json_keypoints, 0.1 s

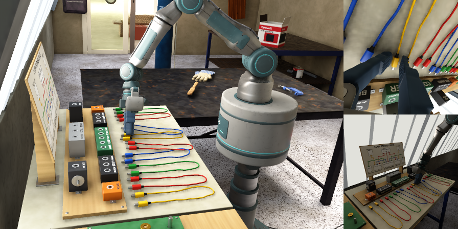R 590 90 24, 2 39 -92, -16 91 38, 23. Base. Camera 630 1396 655, -15 -91 -38, -99 13 7
{"arm": {"points": [587.4, 43.8, 134.8, 593.5, 70.7, 16.1, 586.7, 109.7, 32.3]}, "base": [0.0, 0.0, 0.000]}

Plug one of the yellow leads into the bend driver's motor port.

{"arm": {"points": [586.8, 44.6, 128.5, 593.1, 70.8, 9.6, 586.6, 109.9, 25.6]}, "base": [0.2, 0.2, 0.000]}
